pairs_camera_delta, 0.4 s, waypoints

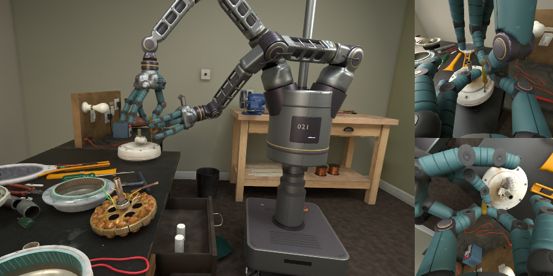R -291 -107 1240, -4 98 22, -69 13 -71, 10, tips 0 -20 230, 37 133 228, 0 18 234, -37 133 228. L -279 -67 1247, -91 26 -33, -39 -19 90, 16, tips 0 26 232, 37 -124 232, 0 -18 233, -37 -124 233. Camera 496, 4 -98 -21

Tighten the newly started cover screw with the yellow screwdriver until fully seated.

R: position x=+2 y=+2 z=+1 rotation rx=-1.7 ry=+47.8 rz=+10.2 grip=-10 thumb thumb_x=+0 thumb_y=+9 thumb_z=-4 index index_x=+0 index_y=-8 index_z=+3 middle middle_x=+0 middle_y=-16 middle_z=-7 ring ring_x=+0 ring_y=-8 ring_z=+4 | L: position x=+0 y=+0 z=+0 rotation rx=+0.4 ry=-0.1 rz=+0.4 grip=+4 thumb thumb_x=+0 thumb_y=+0 thumb_z=+0 index index_x=+0 index_y=-22 index_z=-12 middle middle_x=+0 middle_y=-4 middle_z=+0 ring ring_x=+0 ring_y=-25 ring_z=-14
